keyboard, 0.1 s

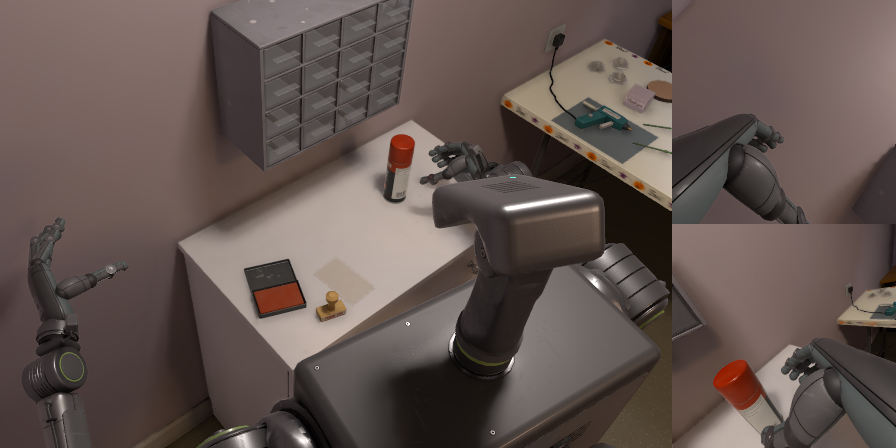R 290 1078 1225, -76 59 27, 33 0 94, 82, tips 18 6 148, 25 107 149, 5 106 149, -15 107 145, -33 104 130. L -403 926 798, 41 9 91, 85 31 -42, 114, tips 18 13 147, 25 -124 148, 5 -124 149, -15 -125 145, -33 -123 122. Camera 1209, 4 73 69, 100 -5 0

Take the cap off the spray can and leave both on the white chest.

R> a14 f6 w5 x7 index 0 -2 0 middle 0 -2 0 ring 0 -2 0
